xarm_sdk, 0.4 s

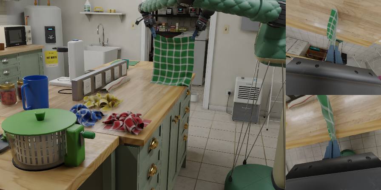R 588 85 1239, 42 6 -90, -1 -100 -7, 2. L 859 81 1240, -42 7 -90, -1 -100 -7, 2. Base. Camera 304 2046 1400, 29 -91 -28, -95 -31 2
right.set_servo_cartesian([587.7, 85.1, 1238.7, -175.7, -24.9, -2.5])
right.set_gripper_position(15)
left.set_servo_cartesian([859.4, 80.9, 1239.5, -175.6, 24.9, 1.0])
left.set_gripper_position(15)
base.move(0.0, 0.0, 0.0)

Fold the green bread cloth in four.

right.set_servo_cartesian([586.9, 27.2, 1201.5, -173.6, -24.8, -3.6])
right.set_gripper_position(0)
left.set_servo_cartesian([859.1, 24.5, 1202.1, -173.4, 24.5, 2.2])
left.set_gripper_position(0)
